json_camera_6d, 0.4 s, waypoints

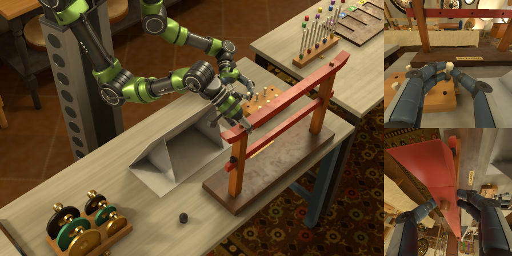R 161 -3 1689, 44 52 73, -59 -44 67, 31, tips 0 -24 145, 12 24 146, -12 24 147. L 225 -134 2163, 62 69 -38, -78 50 -37, 5, tips 0 12 145, 12 -11 147, -12 -10 147. Base. Camera 1587, 1 -69 -72
{"right": {"position": [0.161, -0.003, 1.689], "rotation": [-0.672, 0.732, -0.113, -0.593, -0.441, 0.673], "gripper": 0.031, "thumb": [0.000, -0.024, 0.145], "index": [0.012, 0.024, 0.146], "middle": [-0.012, 0.024, 0.147]}, "left": {"position": [0.225, -0.134, 2.163], "rotation": [0.064, -0.525, -0.849, -0.781, 0.504, -0.370], "gripper": 0.005, "thumb": [0.000, 0.012, 0.145], "index": [0.012, -0.011, 0.147], "middle": [-0.012, -0.010, 0.147]}, "base": [0.000, 0.000, 0.000]}

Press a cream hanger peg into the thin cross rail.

{"right": {"position": [0.162, -0.003, 1.689], "rotation": [-0.673, 0.731, -0.113, -0.592, -0.440, 0.675], "gripper": 0.016, "thumb": [0.000, -0.014, 0.142], "index": [0.012, 0.015, 0.144], "middle": [-0.012, 0.015, 0.145]}, "left": {"position": [0.216, -0.133, 2.075], "rotation": [-0.427, -0.398, -0.812, -0.838, 0.513, 0.189], "gripper": 0.000, "thumb": [0.000, 0.000, 0.141], "index": [0.012, -0.001, 0.143], "middle": [-0.012, -0.002, 0.143]}, "base": [0.000, 0.000, 0.000]}
